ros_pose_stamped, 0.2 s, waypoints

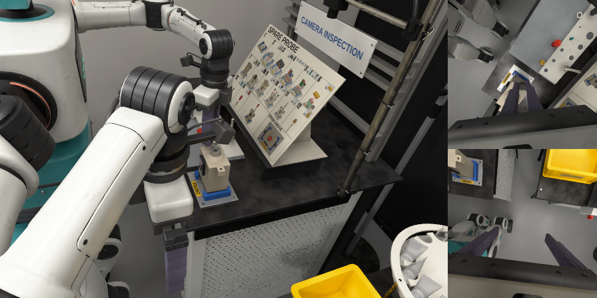R 230 -349 224, 0 0 -100, 0 -100 0, 128. L 427 -6 142, 0 0 -100, 73 68 0, 19. Base. Camera 179 -633 653, 33 70 -63, 93 -35 9
right_pose: {position: {x: 0.2305, y: -0.3493, z: 0.2242}, orientation: {x: -1.000, y: 0.000, z: 0.000, w: 0.001}}
right_gripper: {position: 0.1280}
left_pose: {position: {x: 0.4266, y: -0.0060, z: 0.1424}, orientation: {x: 0.401, y: 0.916, z: 0.000, w: 0.001}}
left_gripper: {position: 0.0186}
base: {forward: 0.0000, left: 0.0000, turn_left: 0.000}

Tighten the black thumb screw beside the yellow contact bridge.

right_pose: {position: {x: 0.2301, y: -0.3496, z: 0.2239}, orientation: {x: -1.000, y: 0.000, z: 0.000, w: 0.001}}
left_pose: {position: {x: 0.4265, y: -0.0063, z: 0.1424}, orientation: {x: 0.421, y: 0.907, z: 0.000, w: 0.001}}
left_gripper: {position: 0.0086}
base: {forward: -0.0001, left: 0.0000, turn_left: 0.000}
